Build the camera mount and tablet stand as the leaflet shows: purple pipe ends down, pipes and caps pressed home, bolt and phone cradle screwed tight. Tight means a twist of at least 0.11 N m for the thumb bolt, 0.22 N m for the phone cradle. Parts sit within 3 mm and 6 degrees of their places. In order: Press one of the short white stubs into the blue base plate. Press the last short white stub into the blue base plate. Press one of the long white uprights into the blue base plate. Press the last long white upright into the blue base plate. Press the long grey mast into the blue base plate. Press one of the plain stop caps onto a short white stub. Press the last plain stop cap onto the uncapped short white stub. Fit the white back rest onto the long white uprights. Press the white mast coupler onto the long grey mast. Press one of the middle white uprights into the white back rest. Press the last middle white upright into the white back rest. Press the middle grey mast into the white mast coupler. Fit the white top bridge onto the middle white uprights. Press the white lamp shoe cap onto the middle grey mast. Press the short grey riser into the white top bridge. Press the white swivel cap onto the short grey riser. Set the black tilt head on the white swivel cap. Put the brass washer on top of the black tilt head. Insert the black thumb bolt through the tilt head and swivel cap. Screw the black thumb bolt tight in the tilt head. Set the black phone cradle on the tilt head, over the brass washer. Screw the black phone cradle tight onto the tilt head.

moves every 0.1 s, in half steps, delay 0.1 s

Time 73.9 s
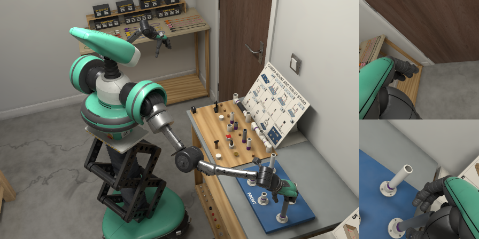C542 R584789445500600499596500527036t515522624i524572625m506572625r490540566l479540559e492759477 L459748683500600499436499423096t515512623i521394624m504394625r487393622l472396602e374750666

R497522501l500499500
R500522500
R498528499
R496534499
R497534497502502505500r500500501
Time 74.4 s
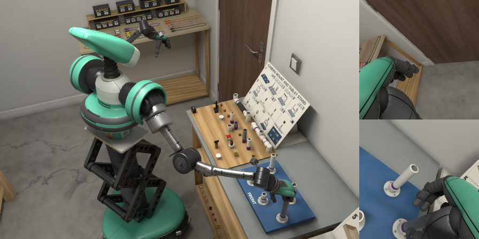C542 R583791446502600499596498527036t515522624i524572625m506572625r490540565l479539559e490762478 L458748684500600499436500423096t515512623i521394624m504394625r487393622l472396602e374750666

hold
R497532497
hold
R497526497t500497500i500503500m500503500
R497498497504500506500
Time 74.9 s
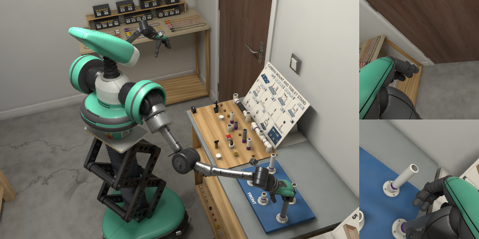C542 R583792446503600498596497526036t515522624i524572625m506572625r490540565l479539559e489763478 L458749684500600499436499423096t515512623i521394624m504394625r487393622l472396602e374750666

R496464501502498505500r500499502
R490432522500490500500
R476422545499482497500r500500499
R455458569498472499500r500501499
R444500584499464502500
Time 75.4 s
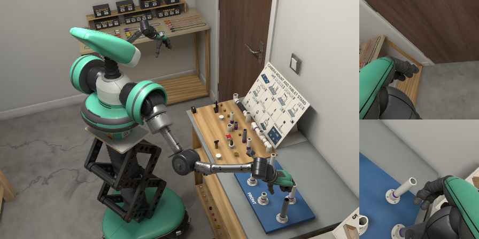C542 R578779454504600497593498538041t515519624i524575625m506575625r490540566l479539559e487764477 L459748683500600499436500423096t515512623i521394624m504394625r487393622l472396602e374750666

R441528592501460503500
R443536592501458503500
R440536594501458504500
R438534593501458504500
R438532593503460503500
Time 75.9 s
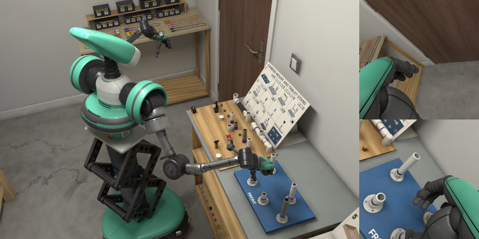C542 R563787478503600497574500568041t515519624i524575625m506575625r490540566l479539559e476776482 L459748683500600499436499423096t515512623i521394624m504394625r488393622l472396602e374750666

R440534594503460503500
R442534594501458503500e452518505
R442536594501458503500e449506493
R440534594501458503500
R438534595503458503500
